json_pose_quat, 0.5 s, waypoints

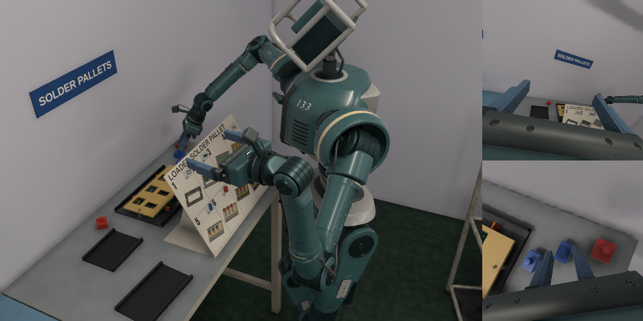R 415 -530 54, 52 -2 -86, -6 -100 -1, 33. L 409 276 512, 60 -80 -7, -79 -60 10, 110. Base. Camera 536 1130 1041, -18 -82 -55, -97 24 -4
{"right": {"position": [0.415, -0.530, 0.054], "rotation": [0.004, 0.963, -0.031, 0.268], "gripper": 0.033}, "left": {"position": [0.409, 0.276, 0.512], "rotation": [0.334, 0.669, -0.294, 0.595], "gripper": 0.110}, "base": [0.000, 0.000, 0.000]}

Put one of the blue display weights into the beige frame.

{"right": {"position": [0.422, -0.530, 0.042], "rotation": [0.004, 0.963, -0.032, 0.268]}}
